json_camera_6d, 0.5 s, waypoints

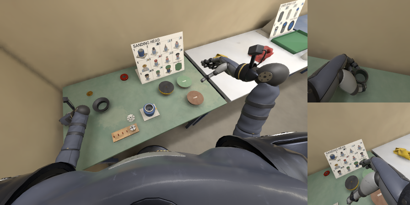R 238 -152 491, -74 15 66, 24 -85 47, 96, tips 15 -12 123, 21 106 124, 4 106 125, -13 107 122, -28 104 102. L -587 95 709, -53 -6 85, 67 -65 37, 28, tips 15 -15 124, 15 -73 125, 6 -44 73, -10 -40 65, -21 -39 59. Base. Camera 690, 0 -49 -87
{"right": {"position": [0.238, -0.152, 0.491], "rotation": [-0.631, -0.503, -0.590, 0.241, -0.851, 0.468], "gripper": 0.096, "thumb": [0.015, -0.012, 0.123], "index": [0.021, 0.106, 0.124], "middle": [0.004, 0.106, 0.125], "ring": [-0.013, 0.107, 0.122], "little": [-0.028, 0.104, 0.102]}, "left": {"position": [-0.587, 0.095, 0.709], "rotation": [-0.529, -0.757, -0.385, 0.665, -0.651, 0.365], "gripper": 0.028, "thumb": [0.015, -0.015, 0.124], "index": [0.015, -0.073, 0.125], "middle": [0.006, -0.044, 0.073], "ring": [-0.010, -0.040, 0.065], "little": [-0.021, -0.039, 0.059]}, "base": [0.000, 0.000, 0.000]}

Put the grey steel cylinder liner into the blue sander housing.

{"right": {"position": [0.239, -0.152, 0.491], "rotation": [-0.631, -0.503, -0.590, 0.241, -0.851, 0.468], "gripper": 0.096, "thumb": [0.015, -0.012, 0.123], "index": [0.021, 0.106, 0.124], "middle": [0.004, 0.106, 0.125], "ring": [-0.013, 0.107, 0.122], "little": [-0.028, 0.104, 0.102]}, "left": {"position": [-0.584, 0.083, 0.688], "rotation": [-0.528, -0.757, -0.385, 0.665, -0.651, 0.366], "gripper": 0.012, "thumb": [0.016, -0.040, 0.119], "index": [0.017, -0.053, 0.120], "middle": [0.006, -0.044, 0.068], "ring": [-0.010, -0.040, 0.059], "little": [-0.020, -0.040, 0.055]}, "base": [0.000, 0.000, 0.000]}
